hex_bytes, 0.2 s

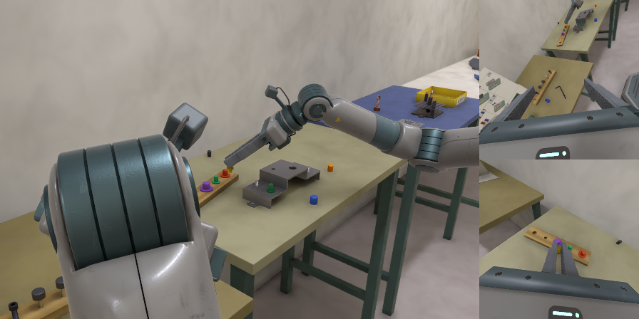R -13 441 1070, -76 64 12, 16 0 99, 10. L -107 283 424, -17 62 76, 94 33 -5, 128. Base. Camera 544, 1 38 93, 100 -2 0

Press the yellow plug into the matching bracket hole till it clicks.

70F9316567CD809826FF1800800800800800800000800800800
